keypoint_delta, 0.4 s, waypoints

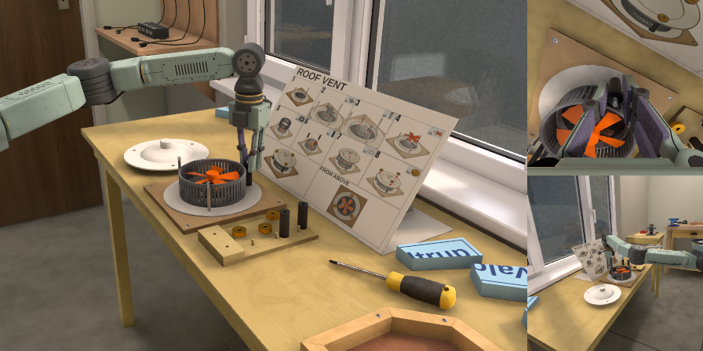R -29 494 1205, 0 100 0, 84 0 -54, 19. Base. Camera 568, 0 40 92, 100 -1 0

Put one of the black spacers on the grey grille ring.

R500500500487500508513500492 B500500500
